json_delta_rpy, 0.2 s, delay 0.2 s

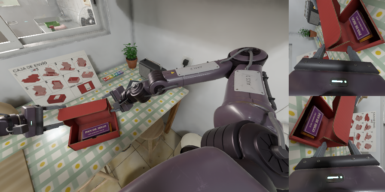R 507 -92 182, 62 54 -57, 61 13 78, 70. L 561 111 180, 26 -77 -59, -46 43 -77, 70. Base. Camera 122 -45 592, 58 -39 -72, -56 -83 0

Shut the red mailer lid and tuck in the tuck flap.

{"right": {"position": {"x": 0.5, "y": 0.0, "z": -0.2}, "grip": 0.63}, "left": {"position": {"x": 0.5, "y": -0.1, "z": -0.5}, "rotation": {"roll": -0.3, "pitch": -0.4, "yaw": 0.0}}}
